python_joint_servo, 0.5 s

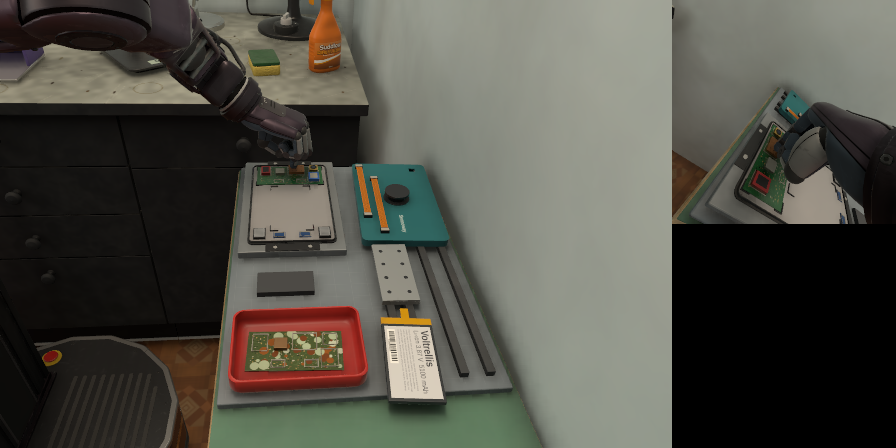R joints 105 15 -125 108 44 -66 113, 532 12 922, 15 0 -99, 99 0 15, 0, tips 18 37 67, 15 40 105, 5 37 62, -9 34 56, -19 32 51. Torso joints 652. Base. Camera 520 -646 1317, 10 78 -61, 99 -9 5
arm.servo_j([1.824, 0.260, -2.174, 1.883, 0.760, -1.149, 1.981])
arm.gripper.move(0.000)
arm.move_thumb(0.018, 0.037, 0.067)
arm.move_index(0.015, 0.040, 0.105)
arm.move_middle(0.005, 0.037, 0.062)
arm.move_ring(-0.009, 0.034, 0.056)
arm.move_little(-0.019, 0.032, 0.051)
torso.move(0.652)
base.move(0.000, 0.000, 0.000)

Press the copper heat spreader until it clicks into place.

arm.servo_j([1.777, 0.255, -2.185, 1.856, 0.715, -1.143, 1.993])
arm.move_middle(0.005, 0.036, 0.063)
